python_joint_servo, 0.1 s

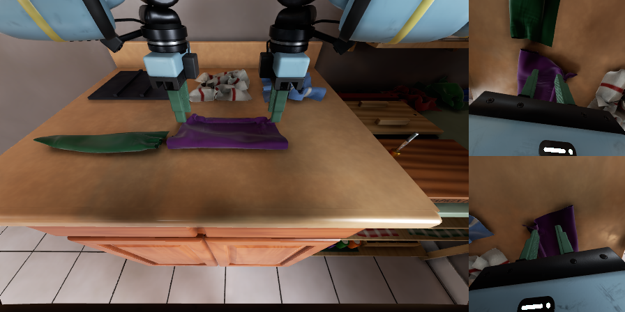R joints 151 21 -98 82 115 -96 -28, 549 -92 958, -4 0 -100, -100 2 4, 33. L joints 152 23 -101 83 116 -96 -34, 548 117 957, -5 3 -100, 100 -3 -5, 33. Torso joints 261. Base. Head 0 49. Camera 236 0 1158, 66 0 -75, 0 -100 0
right.servo_j([2.630, 0.365, -1.703, 1.427, 2.000, -1.675, -0.496])
right.gripper.move(0.033)
left.servo_j([2.661, 0.407, -1.754, 1.448, 2.021, -1.683, -0.586])
left.gripper.move(0.033)
torso.move(0.261)
base.move(0.000, 0.000, 0.000)
head.move(0.001, 0.848)

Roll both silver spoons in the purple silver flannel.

right.servo_j([2.641, 0.419, -1.695, 1.536, 1.992, -1.657, -0.444])
left.servo_j([2.679, 0.474, -1.745, 1.569, 2.007, -1.663, -0.533])
head.move(0.003, 0.848)
